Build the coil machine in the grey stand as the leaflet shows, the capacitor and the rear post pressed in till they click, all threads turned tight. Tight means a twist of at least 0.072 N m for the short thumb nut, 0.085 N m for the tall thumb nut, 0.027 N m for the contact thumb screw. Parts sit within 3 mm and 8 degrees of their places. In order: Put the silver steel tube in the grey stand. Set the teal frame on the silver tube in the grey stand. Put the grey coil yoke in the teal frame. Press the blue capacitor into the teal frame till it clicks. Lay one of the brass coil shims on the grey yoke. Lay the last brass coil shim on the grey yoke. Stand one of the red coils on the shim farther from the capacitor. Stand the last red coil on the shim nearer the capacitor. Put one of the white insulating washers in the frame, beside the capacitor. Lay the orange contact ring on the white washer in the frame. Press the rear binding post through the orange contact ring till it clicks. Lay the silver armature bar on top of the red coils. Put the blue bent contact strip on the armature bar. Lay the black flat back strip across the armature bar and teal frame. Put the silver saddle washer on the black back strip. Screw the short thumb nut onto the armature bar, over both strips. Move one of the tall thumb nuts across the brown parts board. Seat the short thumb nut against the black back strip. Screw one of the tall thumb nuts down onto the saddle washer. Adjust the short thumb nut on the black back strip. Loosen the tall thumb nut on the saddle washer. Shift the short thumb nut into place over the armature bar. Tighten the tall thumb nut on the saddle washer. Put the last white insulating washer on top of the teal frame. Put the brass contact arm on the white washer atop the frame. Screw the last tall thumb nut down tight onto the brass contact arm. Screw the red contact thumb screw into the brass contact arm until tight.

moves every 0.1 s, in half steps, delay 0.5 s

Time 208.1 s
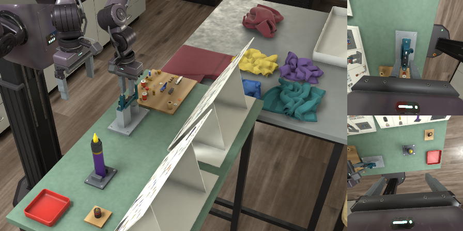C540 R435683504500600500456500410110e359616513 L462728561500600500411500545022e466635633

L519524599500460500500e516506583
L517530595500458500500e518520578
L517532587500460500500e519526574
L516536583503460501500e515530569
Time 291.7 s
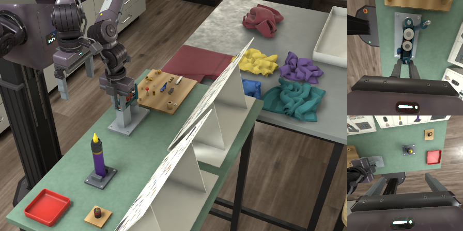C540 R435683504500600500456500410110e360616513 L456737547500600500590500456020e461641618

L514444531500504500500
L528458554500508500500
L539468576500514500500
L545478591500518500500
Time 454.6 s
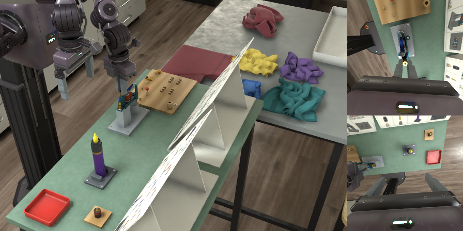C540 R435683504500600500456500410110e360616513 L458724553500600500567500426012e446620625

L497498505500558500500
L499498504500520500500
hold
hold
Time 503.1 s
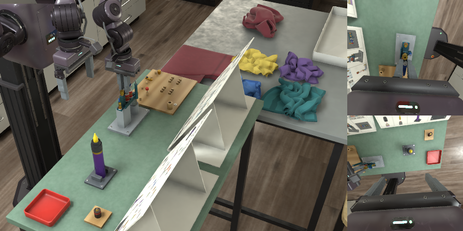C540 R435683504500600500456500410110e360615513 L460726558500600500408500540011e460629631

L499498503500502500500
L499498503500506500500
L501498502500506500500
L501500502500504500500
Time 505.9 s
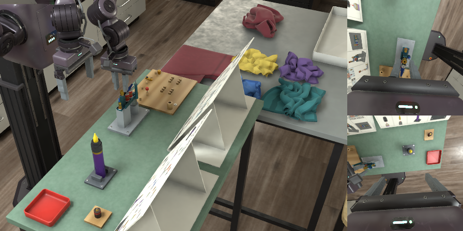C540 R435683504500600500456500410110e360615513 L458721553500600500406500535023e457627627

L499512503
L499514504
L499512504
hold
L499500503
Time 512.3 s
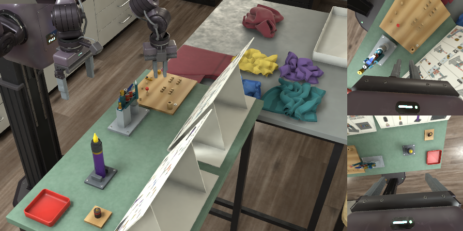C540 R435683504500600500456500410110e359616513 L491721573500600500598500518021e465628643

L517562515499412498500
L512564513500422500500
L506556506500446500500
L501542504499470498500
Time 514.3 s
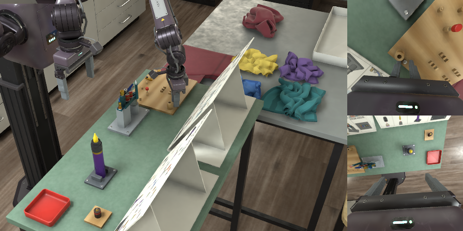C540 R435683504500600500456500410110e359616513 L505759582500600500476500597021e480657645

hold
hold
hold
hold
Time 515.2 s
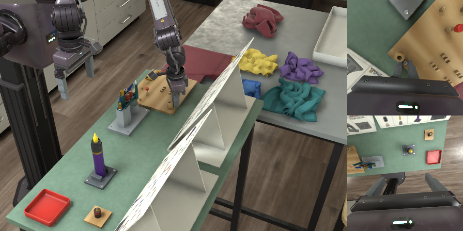C540 R435683504500600500456500410110e359615512 L505759581500600500475500597015e480658645

hold
L497504505500500500496
hold
L499504503501500502497
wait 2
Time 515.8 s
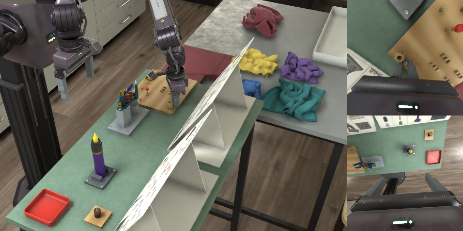C540 R435683504500600500456500410110e359615512 L505759581500600499475501597015e480658645

hold
hold
L499500503
hold
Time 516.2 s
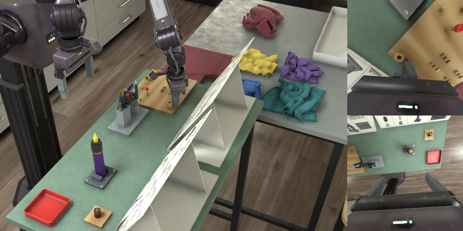C540 R435683504500600500456500410110e359615512 L505759581499600500475500597011e480658645

hold
hold
L499498503
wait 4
L497502503
hold
hold
L499496503
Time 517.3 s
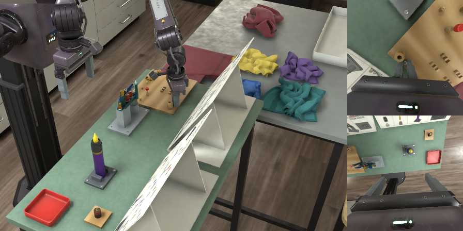C540 R435683504500600500456500410110e359615513 L505759581499600500475500597011e480658645

L499478503
L497452503499498498500
L490428501499492498500
L479414494500486500500
L462412487503472501500
L450418480500458500500e482456489
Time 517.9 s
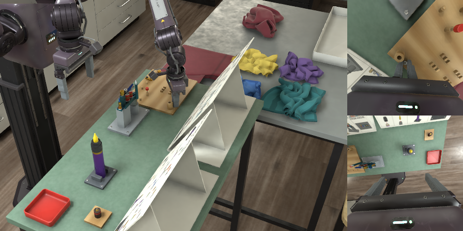C540 R435683504500600500456500410110e359615512 L505759581499600500475500597011e480658645

L445428478500454500500e477450486
L445434478500452500500e473450481
L442440476500452500500e471452480
L440444477500452500500e470458478
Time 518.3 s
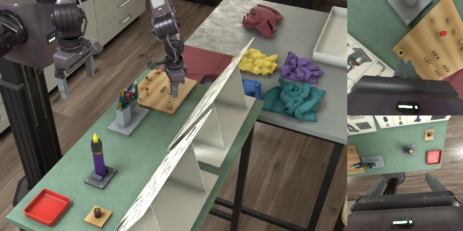C540 R435683504500600500456500410110e359615512 L503745581500600499470501595011e479651648

L435446474501454502500e468460479
L433454475501458502500e465462475
L438470476500466500500e471472475
L445486479500476500500e485490480
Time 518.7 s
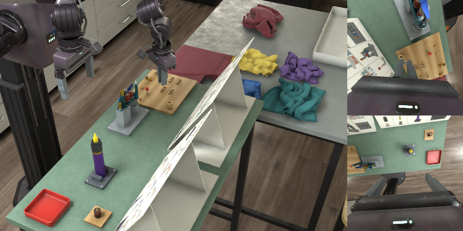C540 R435683504500600500456500410110e359615512 L491728576500600500439500580011e474640647

L465506488500486500500e499504484
L484520497e505512488
L496514501
hold
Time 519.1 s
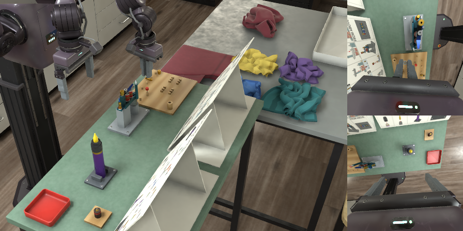C540 R435683504500600500456500410110e359615513 L477717569500600500416500554011e467630643

L499498503498500501500
L497498503
hold
hold
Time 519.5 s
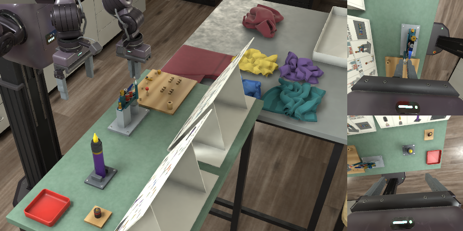C540 R435683504500600500456500410110e360615513 L469717566500600500410500543011e465629639

L501502502
L500506500
L498508501
L499506503
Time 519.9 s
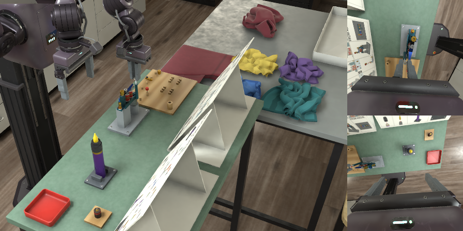C540 R435683504500600500456500410110e359615513 L469718566500600500410500543011e465630640

L499504504
L499506504
L499512504
L499498504
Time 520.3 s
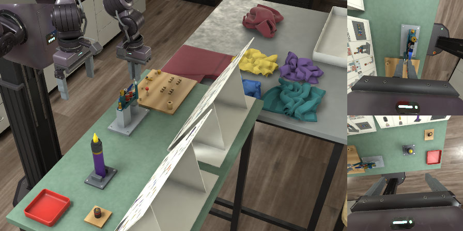C540 R435683504500600500456500410110e359615513 L469719565500600500410500544011e466630639

hold
L499496503
hold
hold
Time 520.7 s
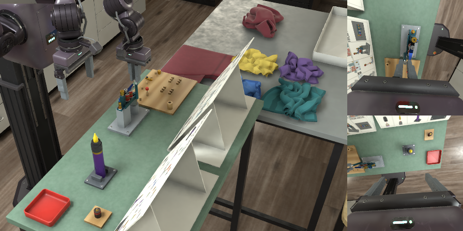C540 R435683504500600500456500410110e359615513 L469719565500600499410500543011e466631639

hold
hold
L501496504
hold
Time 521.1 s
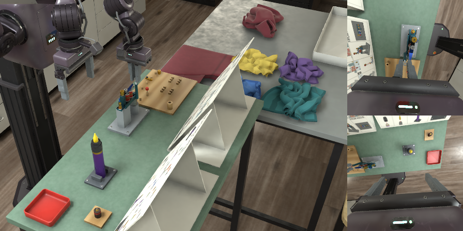C540 R435683504500600500456500410110e360616513 L469719565500600500410500543011e466631639

hold
L499502503
L499506503
L499508504
L499508504
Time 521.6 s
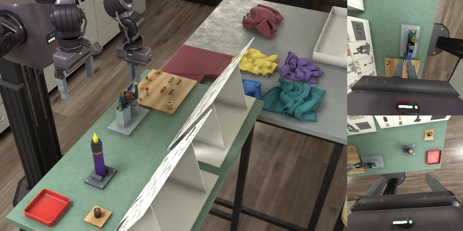C540 R435683504500600500456500410110e359615513 L469719565500600500410500544011e466631639

L499510504
L499498504
hold
hold
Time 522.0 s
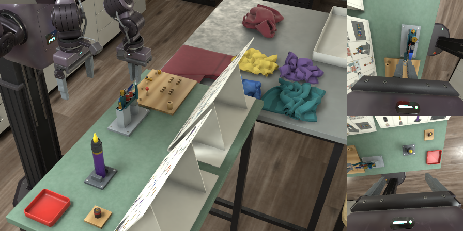C540 R435683504500600500456500410110e359615513 L470720565500600500410500543011e466631639

hold
hold
hold
hold
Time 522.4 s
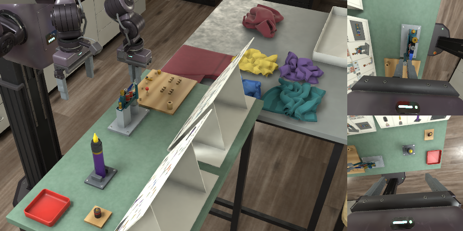C540 R435683504500600500456500410110e359615513 L470721565500600500410500544011e466631639

L497500503502500499500
L497502503
L499504503
L499508504
L499510504
L497512505
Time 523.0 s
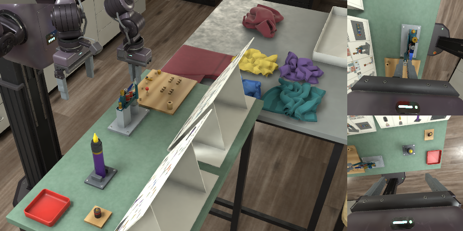C540 R435683504500600500456500410110e359615513 L470720565500600500410500543011e466631639

L499498503
L499496503
hold
hold
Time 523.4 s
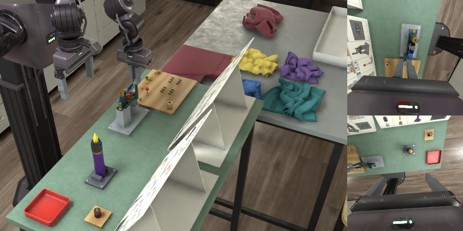C540 R435683504500600500456500410110e359615513 L470721565500600501410500543011e466632638

hold
hold
hold
hold
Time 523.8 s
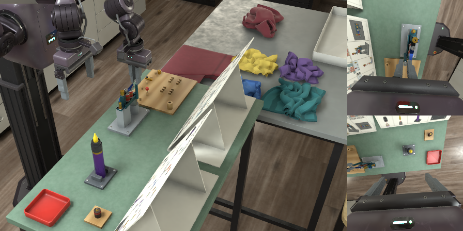C540 R435683504500600500456500410110e360616513 L470721565500600501410500543011e466632638

L499502504
L499506504498500501500
L499508503
L497508503
L499508503
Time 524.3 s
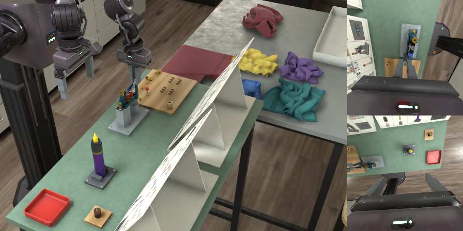C540 R435683504500600500456500410110e359615513 L470721565500600501410500544011e466632638

L499506503
hold
hold
L499500504
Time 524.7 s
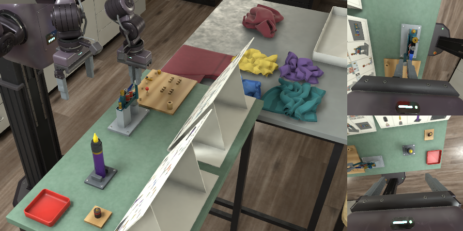C540 R435683504500600500456500410110e359615513 L470723565500600500410500543011e467632638

hold
hold
L499500503500500500507
hold
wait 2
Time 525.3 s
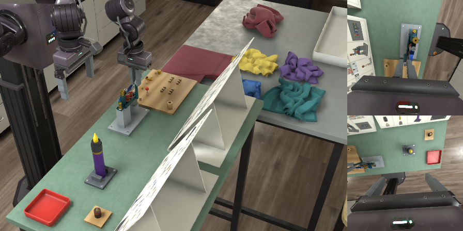C540 R435683504500600500456500410110e359616513 L470724565500600500410500544011e467633638

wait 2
L497490505
L497470505
L500454508
L503456522
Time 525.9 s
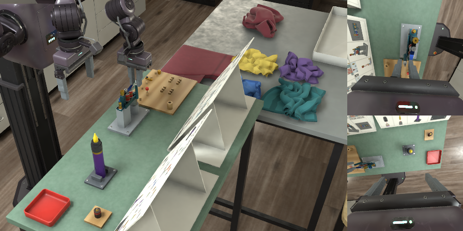C540 R435683504500600500456500410110e359615513 L470724565500600500410500544018e467633638

L504472545500502500524
L508496571
L511520589500504500500e517504574
L513536594500506500500e516510579
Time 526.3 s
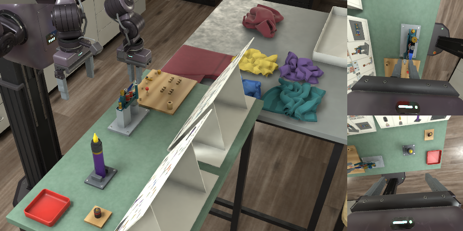C540 R435683504500600500456500410110e359615513 L470720566500600500410500544018e467632639

L510544593500506500500e516518577
L509550589500508500500e515524573
L509552587500508500500e511528570
L511556587501506502500e508530567
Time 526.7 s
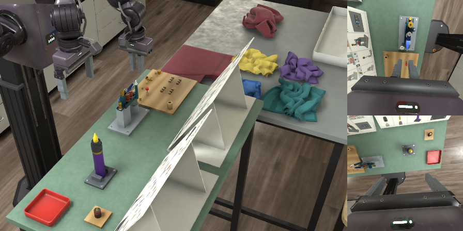C540 R435683504500600501456500410110e359615513 L471716577500600500411500545018e468629649

L510560585500506500500
L509562581500506500500
L508562573502506499500
L505558561502506499500e507550548
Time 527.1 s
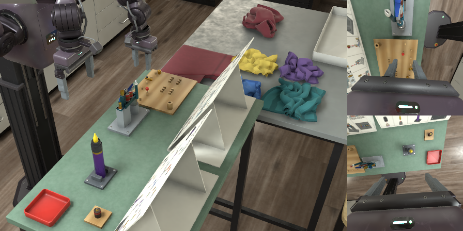C540 R435683504500600500456500410110e359616513 L474727597500600499413500550042e471633667

L504552547e506548540
L502546533e505536523
L502534518e507528508
hold
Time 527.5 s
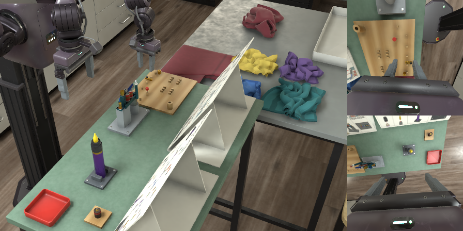C540 R435683504500600500456500410110e359615512 L476740615499600499416500554042e472640682

L498500501
hold
hold
hold
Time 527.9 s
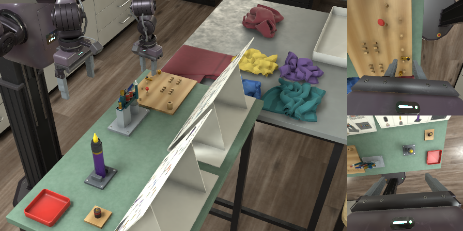C540 R435683504500600500456500410110e360616513 L478752624500600500417500555042e473650691

hold
L497500499
hold
hold
hold
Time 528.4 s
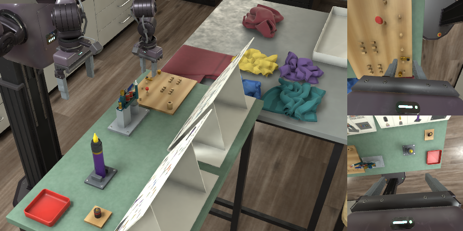C540 R435683504500600500456500410110e360615513 L478753625500600500417500555042e473652691

L498512501
L498526501e510520497
L496528501e510528499
L498522501e508524500
L498512501
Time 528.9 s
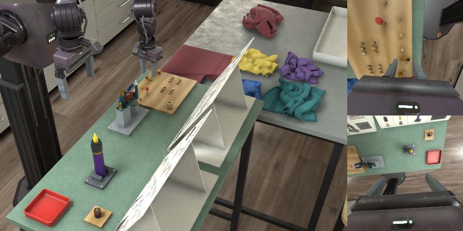C540 R435683504500600500456500410110e360615513 L478753624500600500417500555042e473652691

L498504501
hold
hold
L498498501500500500484
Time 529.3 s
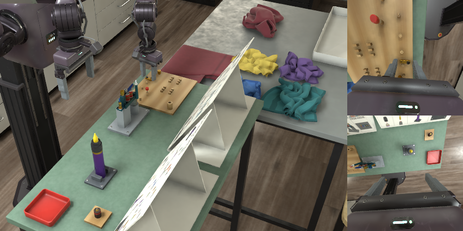C540 R435683504500600500456500410110e360615513 L477758624500600500417500555042e475656690

hold
hold
hold
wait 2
L498500501500500500494
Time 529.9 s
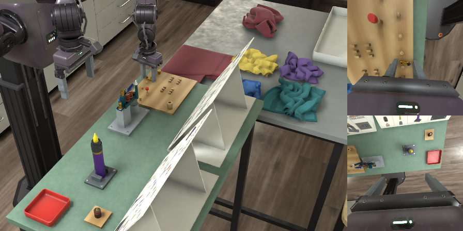C540 R435683504500600500456500410110e359615513 L477759624500600500417500555042e475657690

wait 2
L498478501500500500490
L497456499
L494442481500498500500
L489436459500498500500
L488432441500496500500
L487434431500494500500e507458437
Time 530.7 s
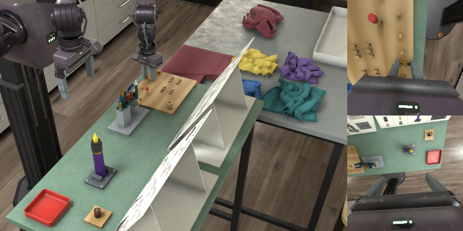C540 R435683504500600500456500410110e360615513 L477759624500600500417500555031e475657690

L487436425500494500500e501444429
L486438421500494500500e493442425
L484440421500494500500e491454425
L482442422498494501500e483454428
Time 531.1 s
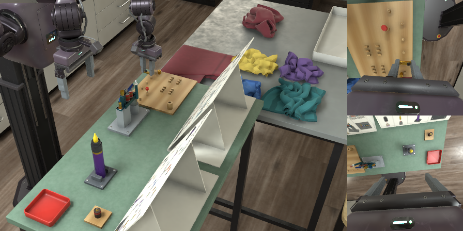C540 R435683504500600500456500410110e360615513 L477747620500600500416500554030e475652688

L484444421498492501500e477452426
L486448421500492500500e478466423
L485454419e482480424
L486462421499496498500e475476426
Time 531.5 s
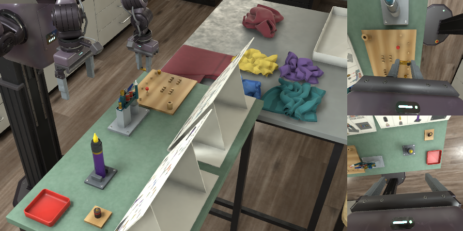C540 R435683504500600500456500410110e360615513 L474733603500600500414500550030e475641674

L487476433497496499500e469476434
L489488445498498501500e476488445
L492504467
L495514485
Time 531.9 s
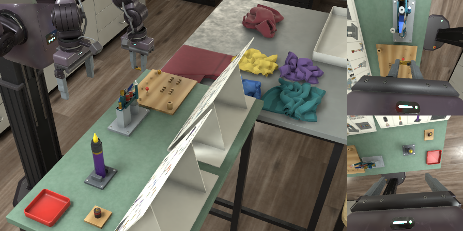C540 R435683504500600500456500410110e359616513 L471721585500600500411499546030e470631657

L499512496
hold
hold
hold
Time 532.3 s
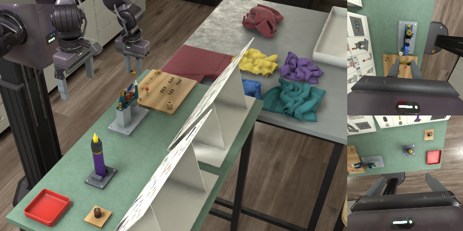C540 R435683504500600500456500410110e359615513 L468716570500600500410500544030e464627643

hold
L499500503500498500500
L499502504500500500500
L501504504
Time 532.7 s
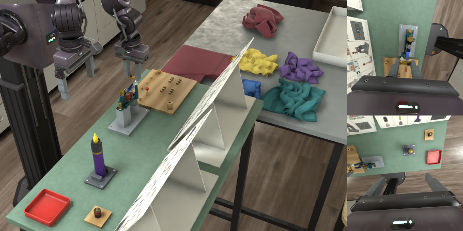C540 R435683504500600500456500410110e359615513 L467718566499600500410500544030e465628640

L501504504500502500500
L499506503
L497506503
L497506503
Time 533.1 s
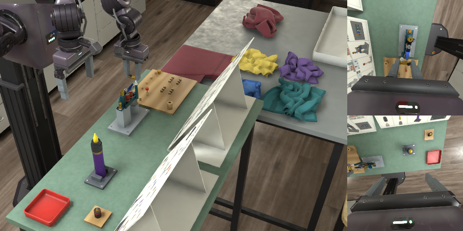C540 R435683504500600500456500410110e359615512 L467718566500600500410500543030e465628640

L499498503
hold
hold
hold
